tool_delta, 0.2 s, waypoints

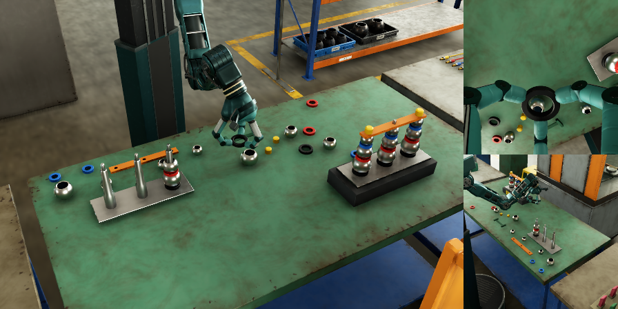R 19 799 1072, 1 100 1, -77 0 63, 41, tips 0 -29 137, 25 14 136, -25 14 136. Base. Camera 1806, 0 62 79, 100 0 0

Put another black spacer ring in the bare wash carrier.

R545532493499501509485t500514492i483488489m517489491 B500500500
